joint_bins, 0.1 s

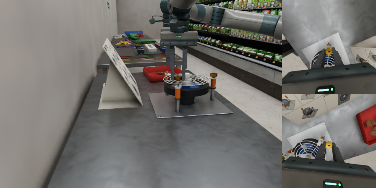R joints 101 26 -87 85 -81 99 -111, 661 -126 976, 0 0 -100, -15 -99 0, 27. L joints 123 25 -118 101 -63 73 160, 588 109 970, 0 0 -100, 100 9 0, 29. Torso joints 592. Camera 469 959 1189, 29 -90 -32, -96 -29 -3

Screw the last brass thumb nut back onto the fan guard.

127 124 131 125 127 130 89 0 128 128 128 128 128 128 128 38 128
